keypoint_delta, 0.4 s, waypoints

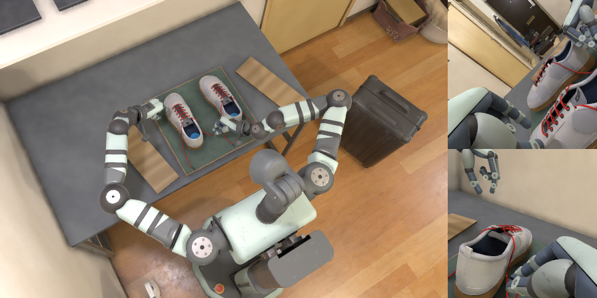R 52 1390 584, -58 79 -20, -50 -15 85, 0, tips 12 36 105, 14 43 105, 5 38 54, -8 36 48. L -151 1329 627, 23 96 19, -66 29 -69, 9, tips 13 -24 104, 13 -54 106, 5 -37 63, -8 -34 56. Base. Camera 2260, 6 94 35, 100 -6 0

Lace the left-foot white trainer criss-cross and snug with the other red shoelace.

R473514464557531514551533510t502510496i502490496m500500500r500498501 L501499500502500503496502496t500501500i500500500m500500499r500500500 B500499500
